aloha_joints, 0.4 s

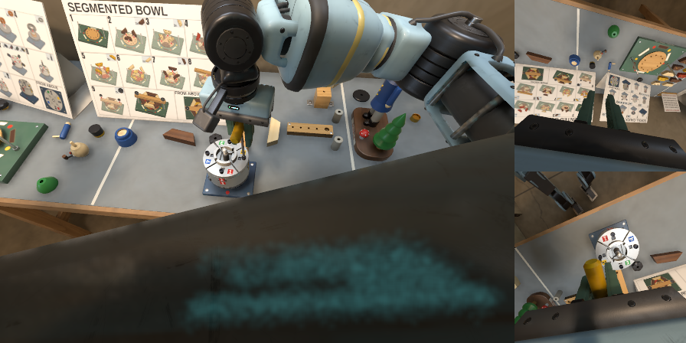R joints 94 24 -78 110 85 -101 114, 391 -61 182, 0 0 -100, 47 88 0, 18. L joints 147 77 -118 122 82 -72 25, 467 380 315, 58 -1 -82, 30 94 19, 21. Torso joints 494. Base. Head -15 60. Camera 109 -17 542, 48 -13 -87, -26 -97 0
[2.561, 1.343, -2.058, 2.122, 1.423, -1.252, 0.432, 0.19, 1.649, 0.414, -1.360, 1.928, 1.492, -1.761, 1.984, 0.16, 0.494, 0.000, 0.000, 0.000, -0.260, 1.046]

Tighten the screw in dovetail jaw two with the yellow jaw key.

[2.563, 1.344, -2.057, 2.123, 1.424, -1.253, 0.432, 0.19, 1.661, 0.416, -1.372, 1.926, 1.501, -1.753, 1.098, 0.00, 0.494, 0.000, 0.000, 0.000, -0.260, 1.046]
